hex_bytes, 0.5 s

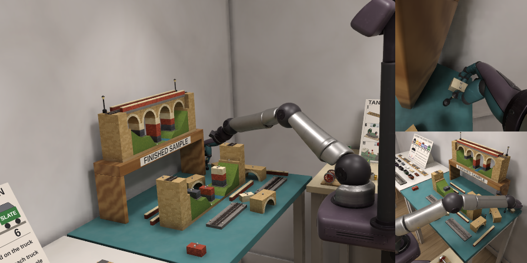R -22 621 2008, -24 97 -4, -78 -17 61, 24, tips 15 27 124, 24 65 125, 6 66 125, -10 40 62, -21 39 56. Camera 643, -1 23 97, 100 6 0

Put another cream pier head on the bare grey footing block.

8BF7AC4298088057E6E788008008008008008008008008008028047DD7F98017E5
